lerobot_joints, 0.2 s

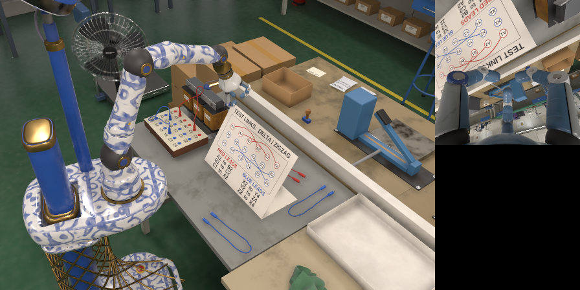R joints -21 16 0 94 -1 46 -24, 573 189 350, 38 12 -92, 62 70 35, 28, tips 0 -22 133, 19 11 132, -19 11 132. Torso joints 585. Base. Camera 47 -1172 1359, 23 72 -65, 95 -30 1
{"j1.pos": -21.0, "j2.pos": 16.4, "j3.pos": -0.3, "j4.pos": 93.9, "j5.pos": -1.5, "j6.pos": 46.3, "j7.pos": -24.5, "grip.pos": 20, "thumb_x.pos": 0.0, "thumb_y.pos": -22.2, "thumb_z.pos": 132.5, "index_x.pos": 18.9, "index_y.pos": 11.3, "index_z.pos": 132.3, "middle_x.pos": -18.9, "middle_y.pos": 11.3, "middle_z.pos": 132.2, "t1.pos": 585.4, "forward.pos": 0.0, "left.pos": 0.0, "turn_left.pos": 0.0}

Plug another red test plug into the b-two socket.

{"j1.pos": -19.7, "j2.pos": 19.1, "j3.pos": -1.7, "j4.pos": 89.0, "j5.pos": -0.6, "j6.pos": 51.9, "j7.pos": -21.9, "grip.pos": 20, "thumb_x.pos": 0.0, "thumb_y.pos": -22.6, "thumb_z.pos": 132.0, "index_x.pos": 19.4, "index_y.pos": 11.0, "index_z.pos": 132.1, "middle_x.pos": -18.8, "middle_y.pos": 11.3, "middle_z.pos": 132.2, "t1.pos": 585.4, "forward.pos": 0.0, "left.pos": 0.0, "turn_left.pos": 0.0}
